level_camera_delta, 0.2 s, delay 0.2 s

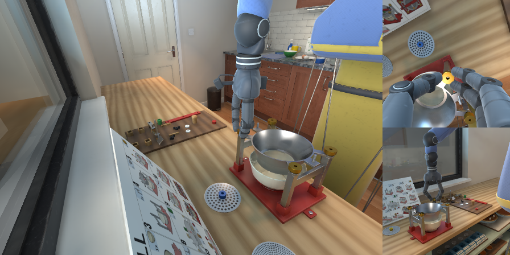R 135 279 472, 0 100 1, 7 0 100, 16, tips 0 -19 176, 15 19 178, -15 19 177. Base. Camera 455, -3 49 87, 100 6 0

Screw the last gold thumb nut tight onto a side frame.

R498499501500593500485t500509497i500492497m500493497 B500500500
